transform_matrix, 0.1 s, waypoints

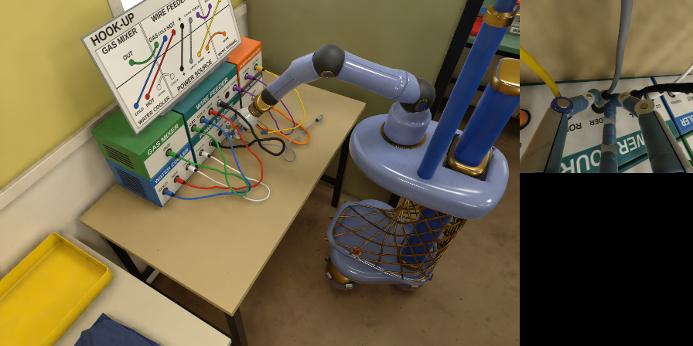R 673 231 871, 56 39 -73, 11 84 53, 9, tips 0 -19 149, 8 7 146, -2 8 146. Base. Camera -32 1078 1911, 36 -53 -76, -85 -52 -4
matrix: -0.820 0.107 0.562 0.673 0.376 0.841 0.389 0.231 -0.430 0.530 -0.730 0.871; gripper: 0.009; thumb: 0.000 -0.019 0.149; index: 0.008 0.007 0.146; middle: -0.002 0.008 0.146
base: 0.000 0.000 0.000

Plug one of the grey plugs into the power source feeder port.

matrix: -0.819 0.108 0.564 0.675 0.378 0.841 0.387 0.235 -0.432 0.530 -0.730 0.869; gripper: 0.040; thumb: 0.000 0.019 0.125; index: -0.024 -0.018 0.111; middle: 0.024 -0.023 0.112
